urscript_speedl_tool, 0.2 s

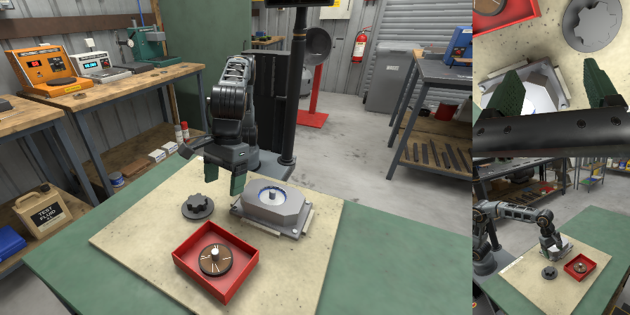R -40 349 438, -10 97 -22, -74 7 67, 76. Base. Camera 454, -2 54 84, 100 3 0

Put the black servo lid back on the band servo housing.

speedl(in_tool([0.079, 0.099, 0.030, -0.20, -0.34, 0.56]), a=5)
rq_move(49)
set_base([0.000, 0.000, 0.00])
